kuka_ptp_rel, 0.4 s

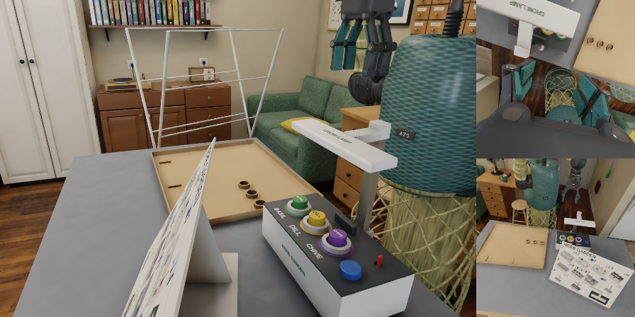R joints 161 1 37 95 -12 -71 56, 626 85 1242, 0 0 -100, -28 -96 0, 80. Torso joints 566. Base. Camera 1183 454 1317, -55 -74 -39, -80 59 0

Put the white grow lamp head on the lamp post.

END
